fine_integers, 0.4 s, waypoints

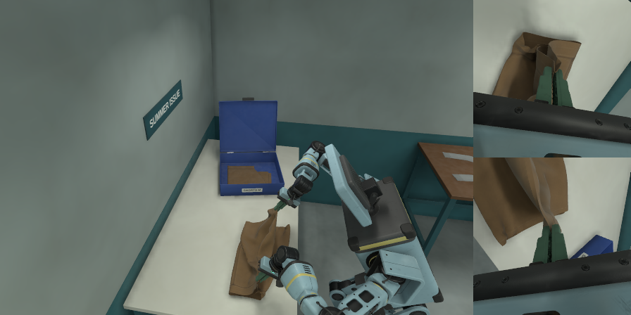R 510 -146 199, 54 -1 -84, 84 1 54, 2. L 560 218 107, 51 0 -86, 86 2 51, 4. Base. Camera 528 1053 1292, 14 -82 -55, -99 -17 1
50956,-14566,19889,18840,19093,5430,233,56002,21837,10699,18965,19412,5183,422,0,0,0

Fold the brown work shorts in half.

48575,-14640,17072,18680,19048,5521,194,55477,21894,9848,18957,19403,5190,142,6,1,0
